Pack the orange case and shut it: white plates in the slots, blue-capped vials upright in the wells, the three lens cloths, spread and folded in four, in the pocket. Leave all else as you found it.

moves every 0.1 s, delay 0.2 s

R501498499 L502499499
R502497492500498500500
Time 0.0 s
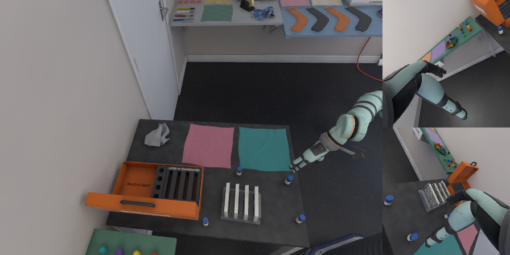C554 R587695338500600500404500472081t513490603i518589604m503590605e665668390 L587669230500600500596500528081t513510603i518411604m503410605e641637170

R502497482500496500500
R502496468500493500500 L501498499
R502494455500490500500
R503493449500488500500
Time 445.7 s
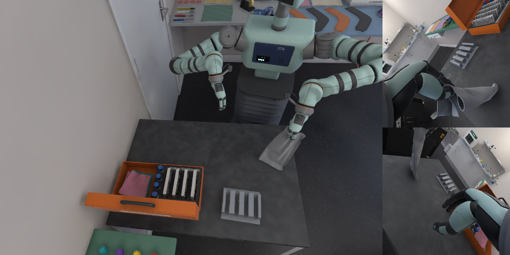C554 R517701425500600500516500401036t513515604i518564605m503564605e464692491 L584700375499600499538502592000t512471605i517460605m503464604e665638410

L504470502500487500500
L508470502500487500500
L510473501500488500500e497482509
L509478501500490500500
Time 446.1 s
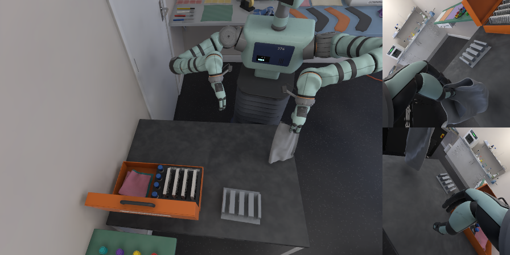C554 R517701425500600500516500401036t513515604i518564605m503564605e464692491 L584689376499600500522501598000t512471605i517460605m503464604e663632412

L506483501500493499500
L504488501500495499500
L503493501500497500500
hold
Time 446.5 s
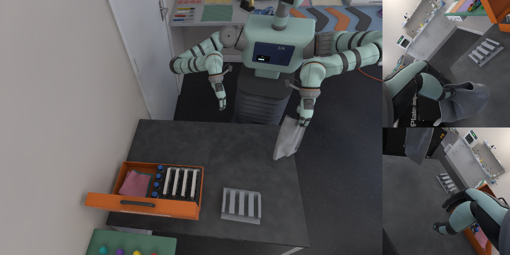C554 R517701425500600500516500401036t513515604i518564605m503564605e464692491 L588681376500600500507500600000t512470605i517460605m503464605e662625416

hold
hold
hold
hold
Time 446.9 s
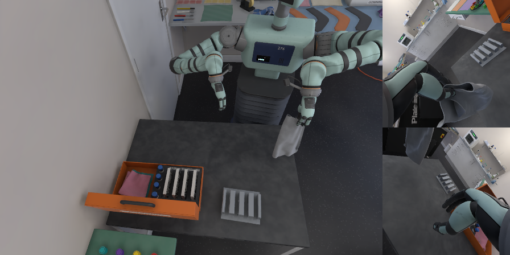C554 R517701425500600500516500401036t513515604i518564605m503564605e464692491 L588680376500600500506500600000t512470605i517460605m503464605e662624417

hold
hold
hold
hold
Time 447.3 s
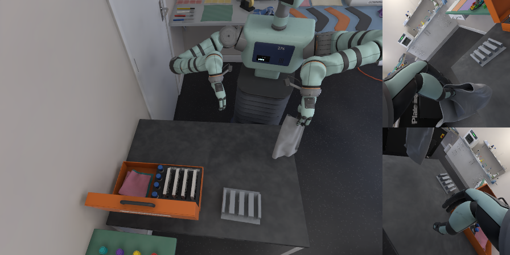C554 R517701425500600500516500401036t513515604i518564605m503564605e464692491 L588680376500600500507500600000t512470605i517460605m503464605e662624417

hold
hold
hold
hold
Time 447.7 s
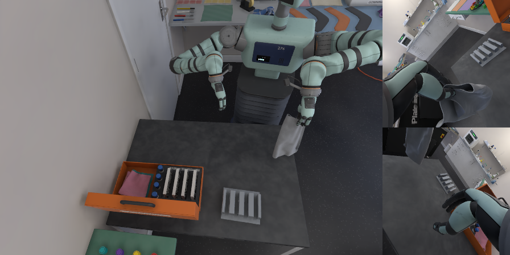C554 R517701425500600500516500401036t513515604i518564605m503564605e464692491 L588680376500600500507500600000t512470605i517460605m503464605e662624417

hold
hold
hold
hold
hold
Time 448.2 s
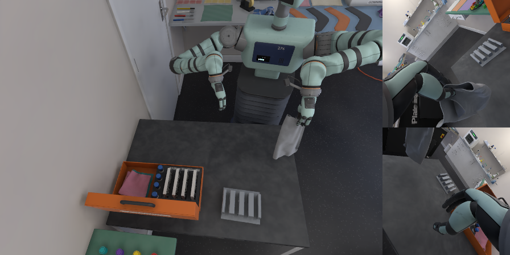C554 R517701425500600500516500401036t513515604i518564605m503564605e464692491 L588680376500600500507500600000t512470605i517460605m503464605e662624417

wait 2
B503498493
B508493479
B514488464
B519483452
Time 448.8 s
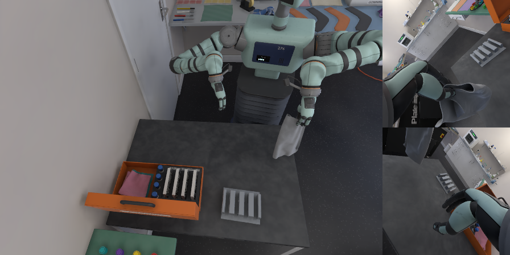C554 R515701426500600500514500401036t513515604i518564605m503564605e462692494 L586680376499600500508501600000t512470605i517460605m503464605e658624414

B523479441
B525476434
B527475431
B526476432
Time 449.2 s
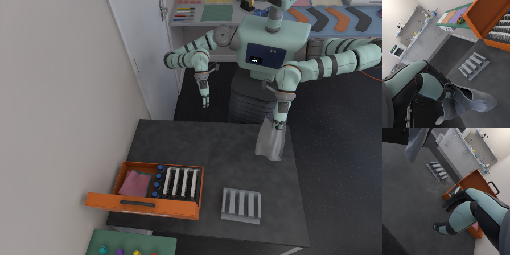C554 R491702433500600501499501400036t513515604i518564605m503564605e449692511 L553681372500600500524500597000t512470605i517460605m503464604e628624398

B524477436
B522480444
B518484455
B512489469
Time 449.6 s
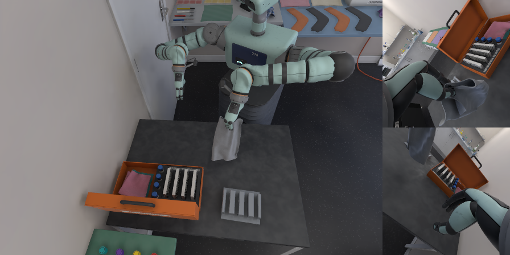C554 R464702449500600500479500402036t513515604i518564605m503564605e439692532 L512680377500600500543500590000t512471605i517460605m503464604e593624387

B506495484
B503498491
B506497483
B512494468
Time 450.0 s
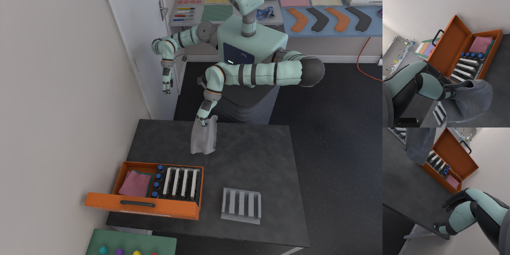C554 R454702457501600500471500404036t513515604i518564605m503564605e436692539 L496680381500600500550500587000t512471605i517460605m503464604e582624385

B518491454
B522488443
B525486435
B526486431
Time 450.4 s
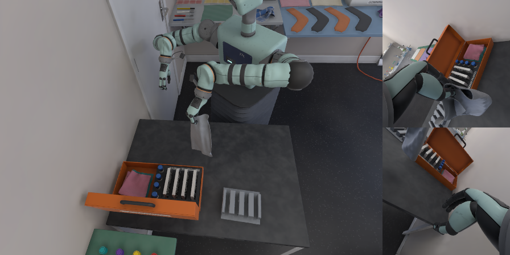C554 R444701466500600500460500408036t513515604i518564605m503564605e435692554 L478680387499600500559500580000t512470605i517460605m503464604e557625381

L504496503 B525486432
B523487437
B521488444
B517491456
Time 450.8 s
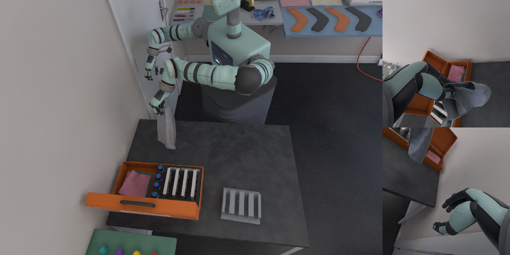C554 R427702489500600500442500418036t513515604i518564605m503564605e436692576 L443680404500600500575500567000t513470605i517460605m503464604e521624382

B511494471
B505497486
hold
hold
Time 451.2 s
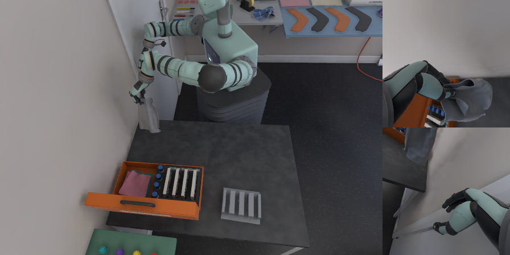C554 R419702503501600500433500426036t513515604i518564605m503564605e438692586 L425680417500600500582500557000t513470605i517460605m503464604e504624385

hold
hold
hold
hold
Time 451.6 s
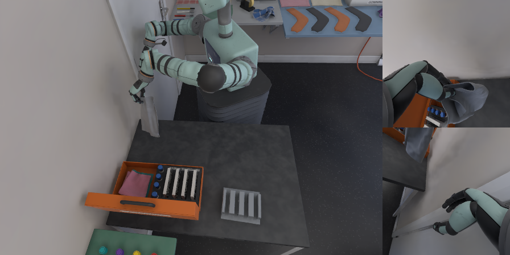C554 R420701503500600500433500426036t513515604i518564605m503564605e438692586 L426680417499600500582500557000t513470605i517460605m503464604e504624385

hold
hold
hold
hold
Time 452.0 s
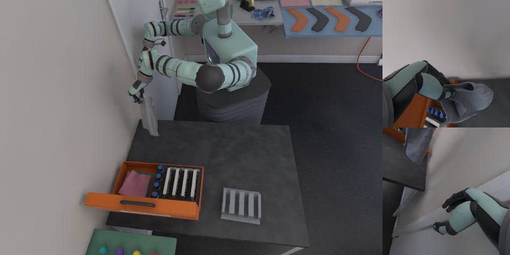C554 R419701503500600500433500426036t513515604i518564605m503564605e438692586 L425680417500600500582500557000t513470605i517460605m503464604e504624385

hold
hold
hold
hold
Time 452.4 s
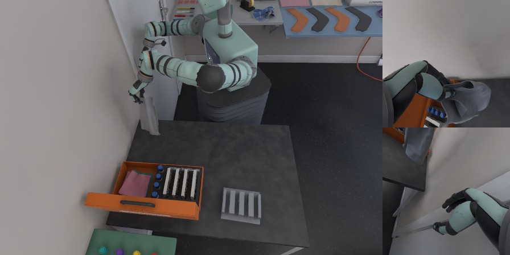C554 R420701503500600500433500426036t513515604i518564605m503564605e438692586 L426680417500600500582500557000t513470605i517460605m503464604e504624385

hold
hold
hold
L501499500
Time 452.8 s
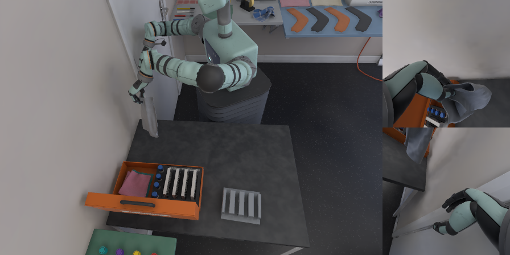C554 R420701503500600500433500426036t513515604i518564605m503564605e438692586 L426680417500600500582500557000t513470605i517460605m503464604e504624385

hold
hold
hold
hold
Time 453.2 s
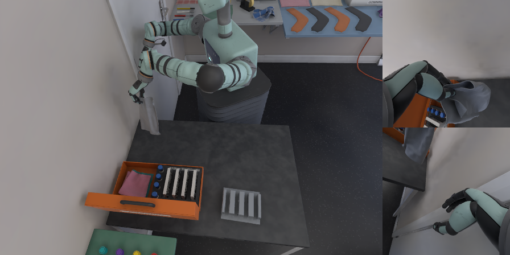C554 R420701503500600500433500426036t513515604i518564605m503564605e438692586 L426680417500600500582500557000t513470605i517460605m503464604e504624385

hold
hold
hold
L500499495500497500500
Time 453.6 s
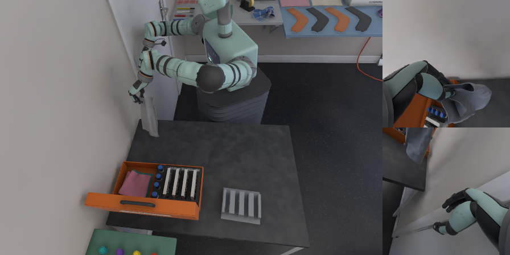C554 R420701503500600500433500426036t513515604i518564605m503564605e438692586 L426680417500600500582500557000t513470605i517460605m503464604e504624385

L499500490499494501500
L498502485499491501500
L498503481499489501500
L497503480499488501500
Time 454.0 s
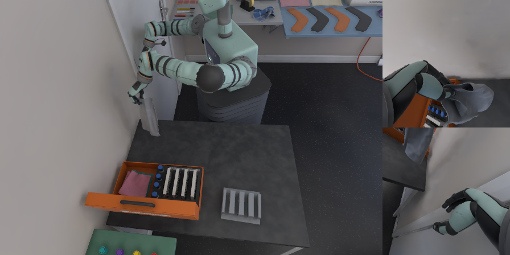C554 R420701503500600500433500426036t513515604i518564605m503564605e438692586 L425680415499600499579501561000t513470605i517460605m503464604e504624385

L497502480498487501500
L497503480498487502500
L498503481498487502500
L498504481498488501500
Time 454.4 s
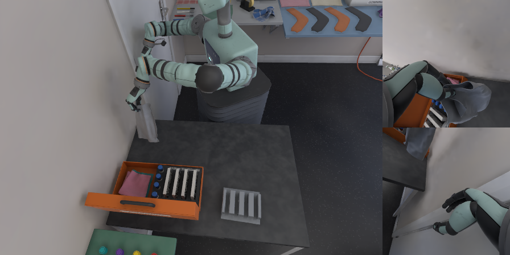C554 R420701503500600500433500426036t513515604i518564605m503564605e438692586 L423682406498600498567503574000t513470605i517460605m503464604e503625385

L497505480498488501500
L497506479497488502500
L498507479496488502500
L498507479496488502500
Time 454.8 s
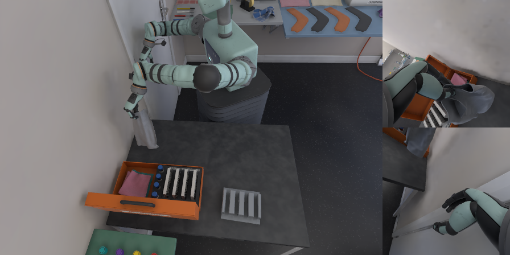C554 R420701503500600500433500426036t513515604i518564605m503564605e438692586 L421685396497600494549507587000t512470605i517460605m503464604e500626387

L498507479497488502500
L498507480497489501500
L498507480496490501500
L498508479496491501500
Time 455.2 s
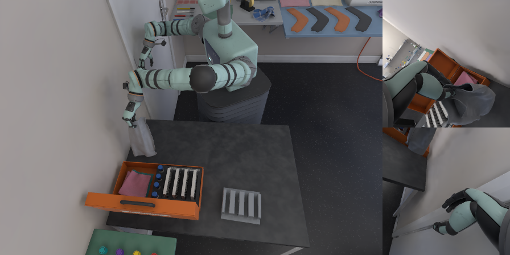C554 R420701503500600500433500426036t513515604i518564605m503564605e438692586 L419689387496599489533512594000t512470605i517460605m503463605e496628388

L499507479497492501500
L499506479497493501500
L499507479497493501500
L499506479497494501500
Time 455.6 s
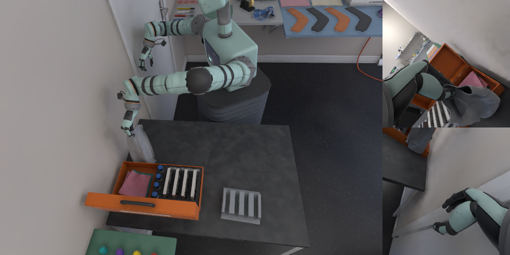C554 R420701503500600500433500426036t513515604i518564605m503564605e438692586 L418693377497599483520517597000t512470605i517460605m503463605e493631388

L499505478497495501500
L499505478499495501500
L499505478500496500500
L499504477499497500500
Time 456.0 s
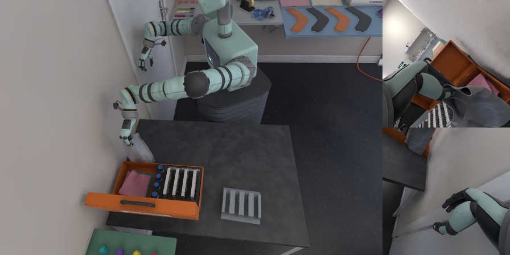C554 R420701503500600500433500426036t513515604i518564605m503564605e438692586 L417696367498598480511520597000t512470605i517460605m503463605e491635388

L499503477500498501500
L499502477502498501500
L500502477504498500500
L499502479507499500500
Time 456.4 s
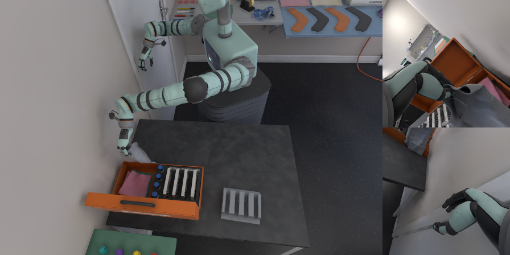C554 R420701503500600500433500426036t513515604i518564605m503564605e438692586 L416698359499598480507520598000t512470605i517460605m503463605e491638386

L499501480510500500500
L500500482511500500500
L500500486510500500500
L500499490507500500500
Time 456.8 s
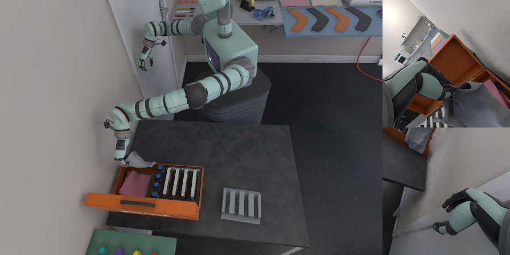C554 R420701503500600500433500426036t513515604i518564605m503564605e438692586 L415700348500600493505507600000t512470605i517460605m503463605e490645384

L501499493505500501500
hold
hold
hold
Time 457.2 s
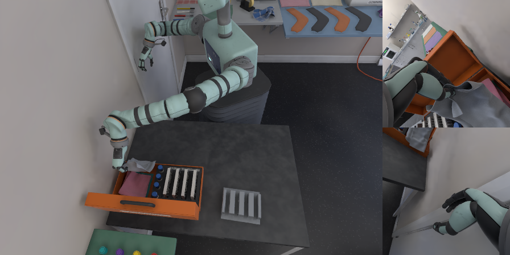C554 R420701503500600500433500426036t513515604i518564605m503564605e438692586 L414700344500600504504496600000t512470605i517460605m503463605e489648384

hold
hold
hold
hold
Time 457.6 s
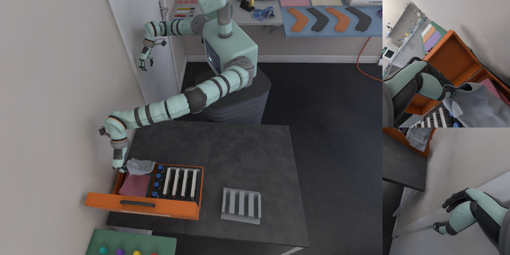C554 R420701503500600500433500426036t513515604i518564605m503564605e438692586 L414700344500600504505496600000t512470605i517460605m503463605e489648384

hold
hold
hold
hold
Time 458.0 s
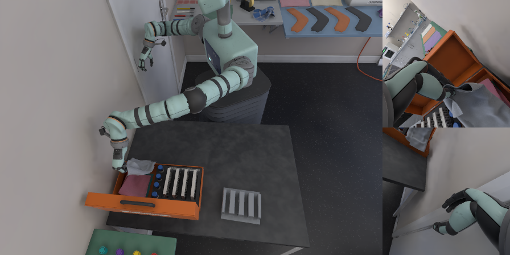C554 R420701503500600500433500426036t513515604i518564605m503564605e438692586 L414700344500600504505496600000t512470605i517460605m503463605e489648384

hold
hold
hold
hold
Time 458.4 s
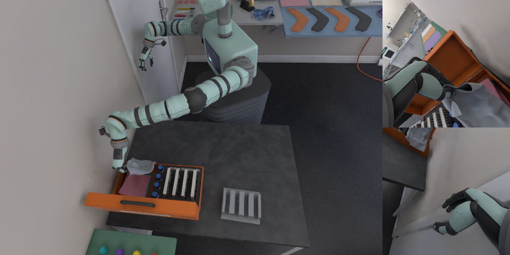C554 R420701503500600500433500426036t513515604i518564605m503564605e438692586 L414700344500600504505496600000t512470605i517460605m503463605e489648384

hold
hold
hold
hold
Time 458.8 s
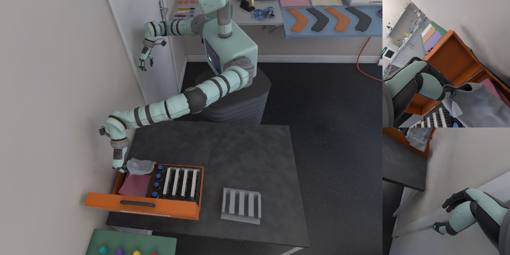C554 R420701503500600500433500426036t513515604i518564605m503564605e438692586 L414700344500600504505496600000t512470605i517460605m503463605e489648384

hold
hold
hold
hold
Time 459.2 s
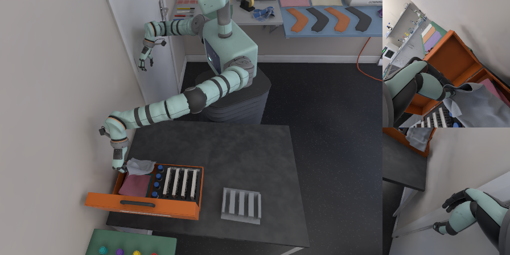C554 R420701503500600500433500426036t513515604i518564605m503564605e438692586 L414700344500600504505496600000t512470605i517460605m503463605e489648384

hold
hold
hold
hold
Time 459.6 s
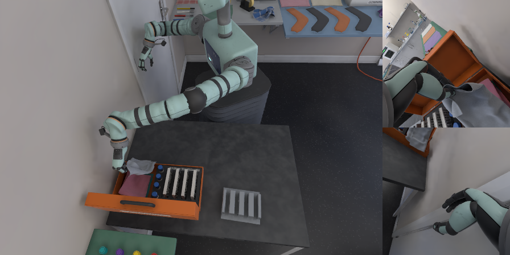C554 R420701503500600500433500426036t513515604i518564605m503564605e438692586 L414700344500600504505496600000t512470605i517460605m503463605e489648384

hold
hold
hold
hold
hold
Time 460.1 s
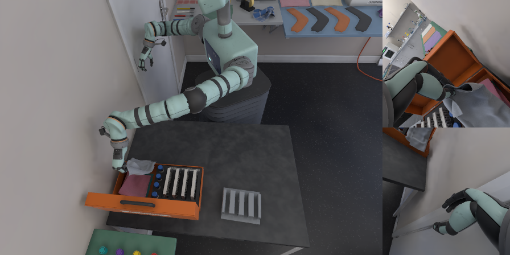C554 R420701503500600500433500426036t513515604i518564605m503564605e438692586 L414700344500600504505496600000t512470605i517460605m503463605e489648384

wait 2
L501498499
L500498497
L498498496499501500500
L498498496498502500500
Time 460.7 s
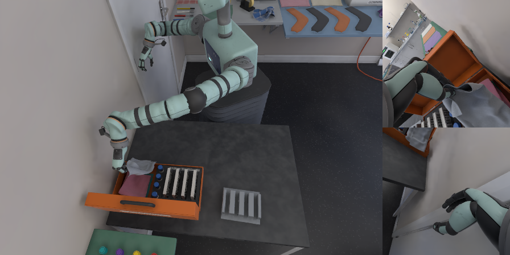C554 R420701503500600500433500426036t513515604i518564605m503564605e438692586 L414700344500600504505496600000t512470605i517460605m503463605e489648384

L498498495
L498498495499501500500
L498498496498501500500
L499498496
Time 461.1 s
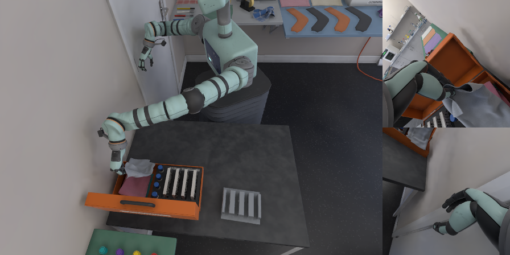C554 R420701503500600500433500426036t513515604i518564605m503564605e438692586 L412700341500600502506498600000t512470605i517460605m503463605e486650385

L500499497499501500500
L500499498
hold
hold
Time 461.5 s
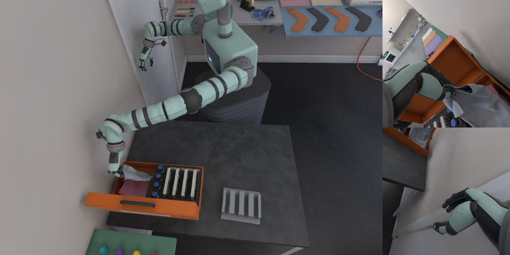C554 R420701503500600500433500426036t513515604i518564605m503564605e438692586 L411700339500600500508500600000t512470605i517460605m503463605e485652387

hold
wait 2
L503498501
hold
hold
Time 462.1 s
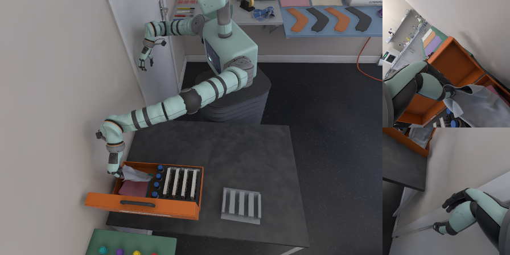C554 R420701503500600500433500426036t513515604i518564605m503564605e438692586 L411700339500600500508500600000t512470605i517460605m503463605e485652386

hold
hold
hold
L502495506
L503491511499501500500
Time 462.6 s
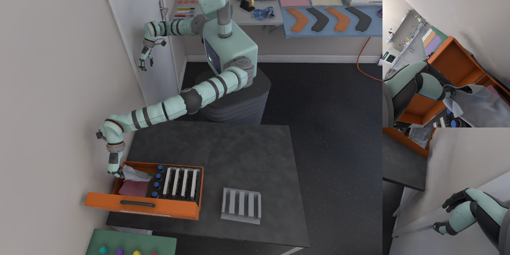C554 R420701503500600500433500426036t513515604i518564605m503564605e438692586 L411700339500600500508500600000t512470605i517460605m503463605e485651386

L505487517498502500500
L506484520498502501500
L506482521498502501500e509481500
L506481521499503500500
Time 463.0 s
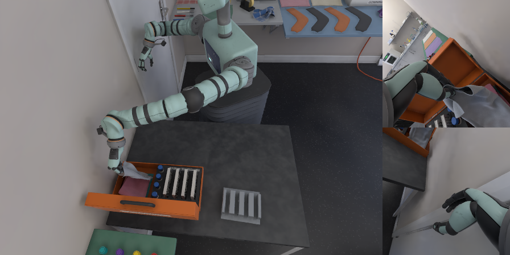C554 R420701503500600500433500426036t513515604i518564605m503564605e438692586 L412697343500600498510502600000t512470605i517460605m503463605e488647385

L505481520499504499500
L505480519499504500500
L505481520499504500500
L505483521499504500500
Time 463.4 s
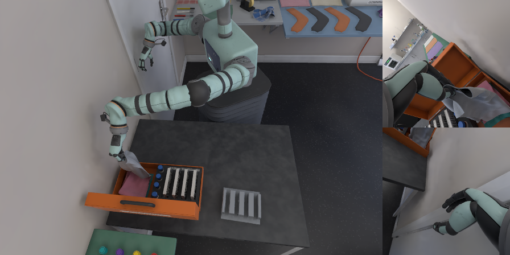C554 R420701503500600500433500426036t513515604i518564605m503564605e438692586 L414689353499600495515505599000t512470605i517460605m503463605e494637384

L505486522500506500500
L506489524501508499500
L506492525501509499500
L506493525501509500500
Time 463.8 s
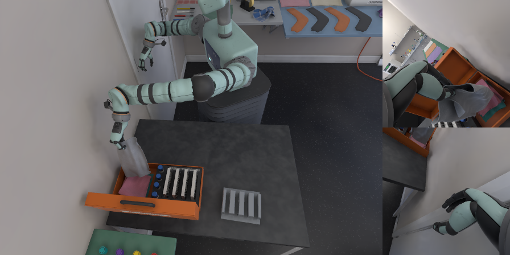C554 R420701503500600500433500426036t513515604i518564605m503564605e438692586 L415682363498600494523507597000t512470605i517460605m503463605e498632384

L506494526501509500500
L506494526502509499500
L505495526502508499500
L505495525501508499500
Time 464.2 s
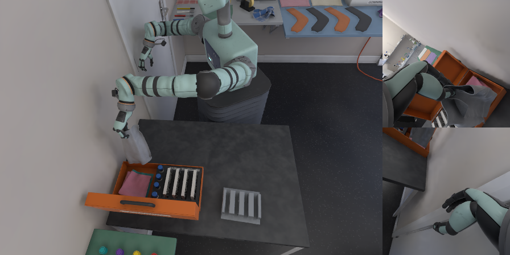C554 R420701503500600500433500426036t513515604i518564605m503564605e438692586 L418680374498600495537506593000t512470605i517460605m503463605e502629383

L506496525501508499500
L507497526502509500500
L507497526501510500500e504495501
L507497526501511499500e503495502
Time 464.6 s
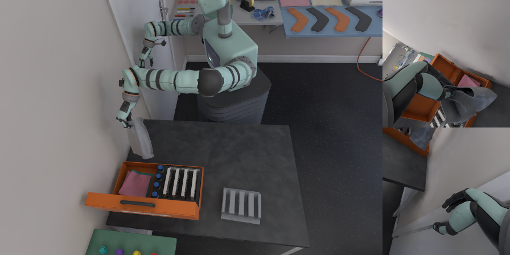C554 R420701503500600500433500426036t513515604i518564605m503564605e438692586 L420679385498600497548504587000t512470605i517460605m503463605e504627383

L507499525501511499500
L507499525501511499500
L507499525501510499500
L507499525501510499500
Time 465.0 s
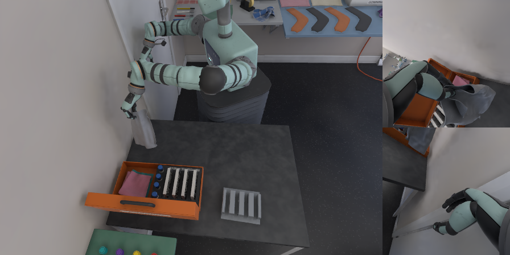C554 R420701503500600500433500426036t513515604i518564605m503564605e438692586 L422679397498600498562503578000t512470605i517460605m503463605e505625383

L507499526501511499500
L507499525501510500500
L507499522501509500500
L506498520501508499500
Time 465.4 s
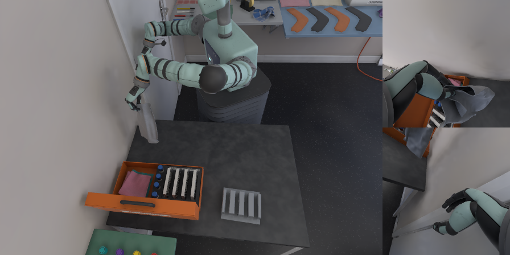C554 R420701503500600500433500426036t513515604i518564605m503564605e438692586 L425679408499600499574501567000t512470605i517460605m503463605e506624384

L505498515501506499500
L504499510501504500500
L502499505501503500500
hold
